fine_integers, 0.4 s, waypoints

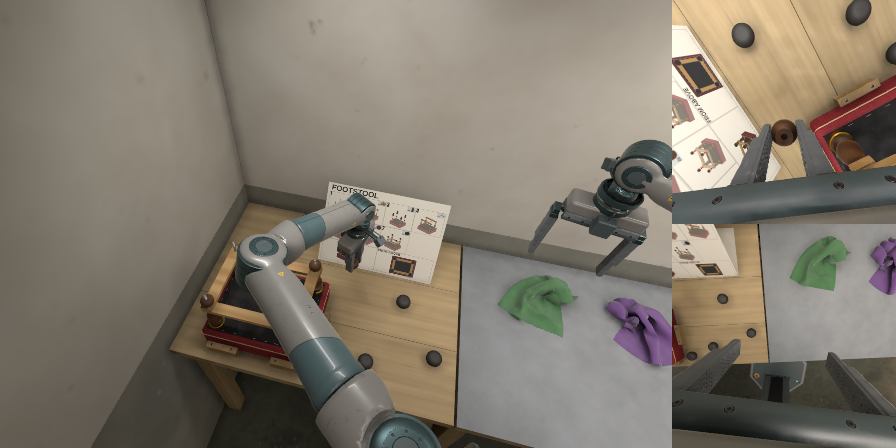R 603 32 516, 0 0 -100, 0 -100 0, 128. L 609 514 172, 1 0 -100, -98 19 -1, 36. Base. Camera -44 301 1176, 59 25 -76, 42 -91 3
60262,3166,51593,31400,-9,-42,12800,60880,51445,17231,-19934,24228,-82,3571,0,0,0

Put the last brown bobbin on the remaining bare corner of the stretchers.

60258,3197,51591,31405,-8,-35,12800,58072,59005,27981,-19978,24280,-24,0,3,-14,-2
